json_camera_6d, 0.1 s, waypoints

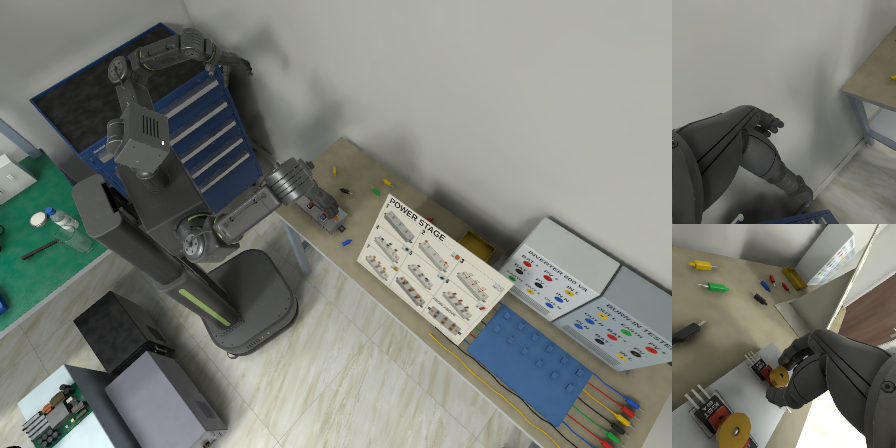R -30 -54 1326, 7 47 88, 88 39 -28, 34, tips 13 16 104, 18 63 105, 3 62 105, -11 64 102, -23 64 91. L -350 -521 1324, 6 47 88, -82 52 -22, 81, tips 13 10 103, 18 -89 104, 3 -90 105, -11 -90 102, -24 -88 86. Base. Camera 1211, -7 -47 -88
{"right": {"position": [-0.030, -0.054, 1.326], "rotation": [0.471, -0.792, 0.389, 0.879, 0.387, -0.277], "gripper": 0.034, "thumb": [0.013, 0.016, 0.104], "index": [0.018, 0.063, 0.105], "middle": [0.003, 0.062, 0.105], "ring": [-0.011, 0.064, 0.102], "little": [-0.023, 0.064, 0.091]}, "left": {"position": [-0.350, -0.521, 1.324], "rotation": [0.565, 0.709, -0.423, -0.823, 0.524, -0.221], "gripper": 0.081, "thumb": [0.013, 0.010, 0.103], "index": [0.018, -0.089, 0.104], "middle": [0.003, -0.090, 0.105], "ring": [-0.011, -0.090, 0.102], "little": [-0.024, -0.088, 0.086]}, "base": [0.000, 0.000, 0.000]}

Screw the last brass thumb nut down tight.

{"right": {"position": [-0.031, -0.054, 1.325], "rotation": [0.094, -0.879, 0.467, 0.993, 0.051, -0.103], "gripper": 0.034, "thumb": [0.013, 0.015, 0.104], "index": [0.018, 0.063, 0.105], "middle": [0.003, 0.062, 0.105], "ring": [-0.011, 0.063, 0.102], "little": [-0.023, 0.065, 0.091]}, "left": {"position": [-0.350, -0.521, 1.324], "rotation": [0.565, 0.710, -0.421, -0.823, 0.524, -0.220], "gripper": 0.081, "thumb": [0.013, 0.010, 0.103], "index": [0.018, -0.089, 0.104], "middle": [0.003, -0.090, 0.105], "ring": [-0.011, -0.090, 0.102], "little": [-0.024, -0.088, 0.086]}, "base": [0.000, 0.000, 0.000]}
